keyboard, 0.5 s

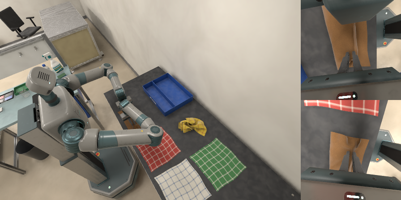R -301 1118 684, 0 100 1, -86 1 -51, 13. L -353 1118 806, 1 100 0, -86 1 -51, 13. Base. Camera 1150, -10 77 63, 99 13 0

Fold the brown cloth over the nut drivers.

R> d4 r11 w3 x1 L> d4 r11 w3 x1
